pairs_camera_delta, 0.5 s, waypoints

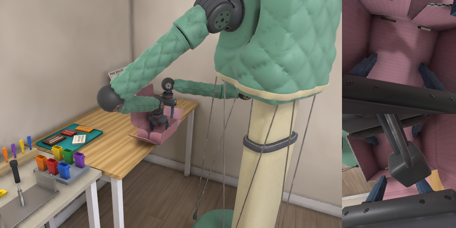R -26 9 1773, -4 95 32, -90 -17 39, 61. L -72 107 1727, 9 80 60, 89 20 -40, 100. Base. Camera 798, 3 -92 -39

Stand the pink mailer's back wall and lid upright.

R: position x=-4 y=+7 z=+5 rotation rx=+0.4 ry=+0.0 rz=+0.8 grip=-4 | L: position x=-1 y=-14 z=-20 rotation rx=+0.0 ry=-0.4 rz=-0.2 grip=-40
